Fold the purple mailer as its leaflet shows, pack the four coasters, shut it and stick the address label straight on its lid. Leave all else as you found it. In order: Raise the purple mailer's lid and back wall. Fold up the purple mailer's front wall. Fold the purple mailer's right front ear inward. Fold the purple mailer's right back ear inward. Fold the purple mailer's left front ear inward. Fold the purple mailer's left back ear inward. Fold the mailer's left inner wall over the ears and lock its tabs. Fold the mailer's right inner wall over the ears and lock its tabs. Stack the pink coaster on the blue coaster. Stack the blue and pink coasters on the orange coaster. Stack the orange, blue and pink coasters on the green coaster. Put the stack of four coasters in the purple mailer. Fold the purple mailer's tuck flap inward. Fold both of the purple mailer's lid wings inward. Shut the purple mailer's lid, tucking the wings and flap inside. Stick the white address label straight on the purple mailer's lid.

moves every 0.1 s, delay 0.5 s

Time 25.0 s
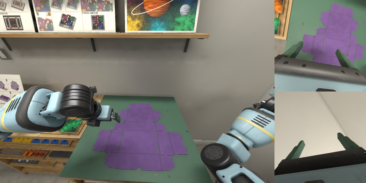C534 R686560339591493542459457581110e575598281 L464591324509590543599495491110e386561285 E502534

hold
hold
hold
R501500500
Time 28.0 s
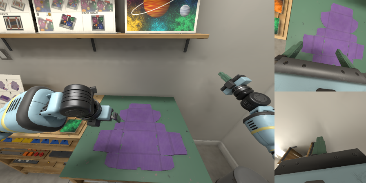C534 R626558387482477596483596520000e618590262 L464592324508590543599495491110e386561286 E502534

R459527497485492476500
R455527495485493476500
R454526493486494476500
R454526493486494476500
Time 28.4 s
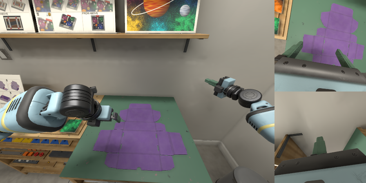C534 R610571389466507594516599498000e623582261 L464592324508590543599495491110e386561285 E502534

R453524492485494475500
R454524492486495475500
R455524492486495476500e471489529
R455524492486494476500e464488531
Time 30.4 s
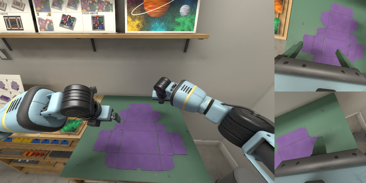C534 R543610379518588543597492476000e581563295 L464592324508590543599495491110e386561285 E502534

R500507501501500500500e487536498 L500510500501499500500e513535504
R500500501e488521497 L500502501e510521502
R500498500501501499500 L500499500501500500500e505507500
L500500500e501501499
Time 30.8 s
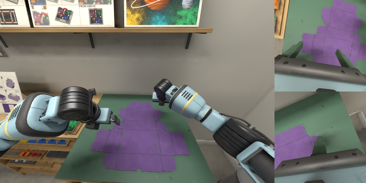C534 R543611375518589542597492477000e579574291 L464592320509591541599495491110e389572283 E502534

hold
hold
R496498509498500501500 L510514500502499501490e501498502
R492495517495499502500 L521526500504499502500e504495505
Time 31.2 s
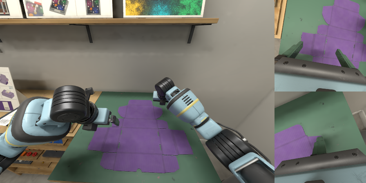C534 R543607373517589543597492477000e574582287 L464589318509590542599495491110e394579282 E502534

R490494520494499502500 L528527498505499501500e511494509
R491496518495500502500 L532524494505498501500e518492514
R492503514496500502500 L534526487504498501500e523493515
R494510512497500501500 L534528482505499501500e528503512
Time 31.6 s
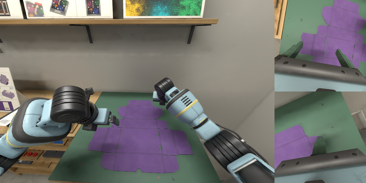C534 R543607373518588543597492476000e573582287 L464589318509590543599495491110e394580282 E502534

R496517509498500501500 L533529480505499501500e533515508
R497520507 L530528481504499501500e534519504
R499513504 L519517488502499501500
hold
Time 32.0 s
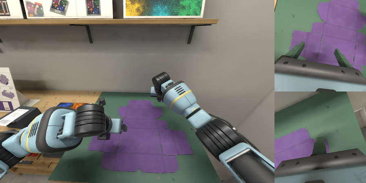C534 R540605379516592537597492477000e563571292 L473599317506587548600497493100e399577286 E502534

L500501499500500500500
hold
R500501500
hold
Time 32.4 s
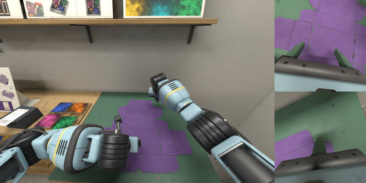C534 R537611384514593533597494477000e554565293 L489612309503583555600500495100e413581290 E502534

hold
Re502496502
hold
Re505493503
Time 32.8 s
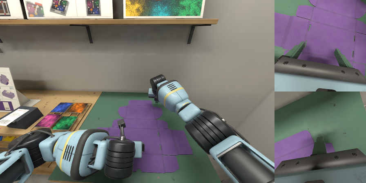C534 R537613385514593533597494477000e554565293 L491614308502583556600501496100e415583290 E502534

R499500500
Re504491503
hold
Re504491502
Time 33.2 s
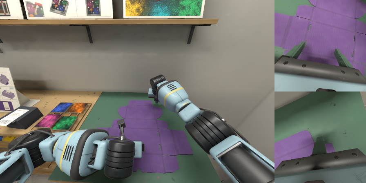C534 R537613385514593533597494477000e554565293 L491614308502583556600500496100e415583290 E502534

hold
Re503491502
hold
Re502490502
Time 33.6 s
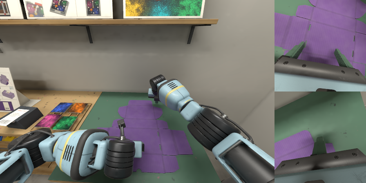C534 R536613385514593533597494477000e556562294 L490614308502583556600500496100e415583290 E502534

hold
Re500491501
hold
Re498491502
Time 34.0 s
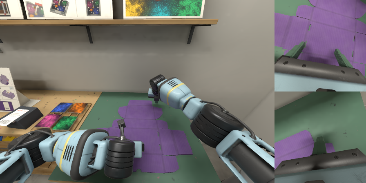C534 R537613385514593533597494477000e557559295 L491614308502583556600500496100e415583290 E502534

hold
hold
hold
hold
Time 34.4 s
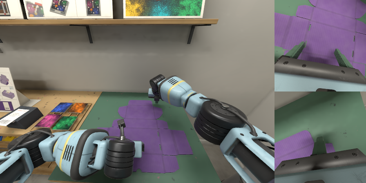C534 R537613385514593533597494477000e557555295 L490614308502583556600500496100e415583290 E502534

Le499495502
Le498482507
Le498472511
Le499467512
